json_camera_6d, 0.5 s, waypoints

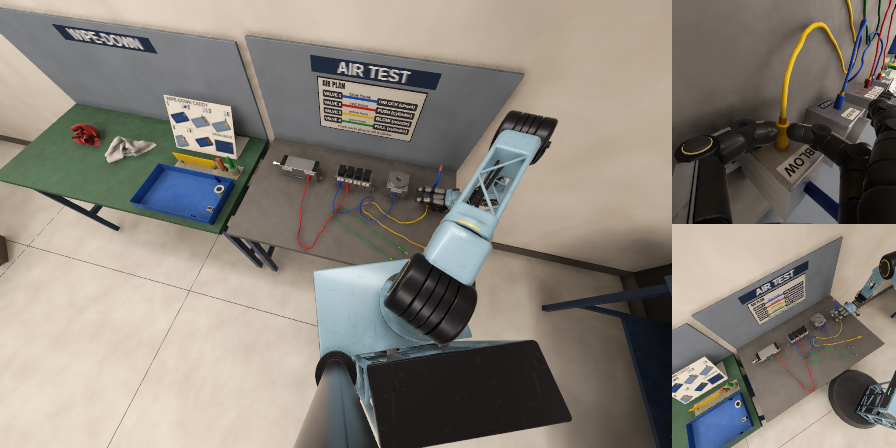R 482 -100 1223, -69 10 71, -67 -45 -59, 8, tips 0 -18 158, 30 104 172, 0 13 161, -30 105 171. Camera 1093, 0 -45 -89
{"arm": {"position": [0.482, -0.100, 1.223], "rotation": [-0.264, 0.887, -0.378, -0.670, -0.450, -0.590], "gripper": 0.008, "thumb": [0.000, -0.018, 0.158], "index": [0.030, 0.104, 0.172], "middle": [0.000, 0.013, 0.161], "ring": [-0.030, 0.105, 0.171]}}

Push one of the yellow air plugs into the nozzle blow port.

{"arm": {"position": [0.483, -0.105, 1.227], "rotation": [-0.294, 0.886, -0.358, -0.667, -0.459, -0.587], "gripper": 0.000, "thumb": [0.000, -0.004, 0.149], "index": [0.030, 0.100, 0.173], "middle": [0.000, -0.010, 0.146], "ring": [-0.030, 0.099, 0.174]}}
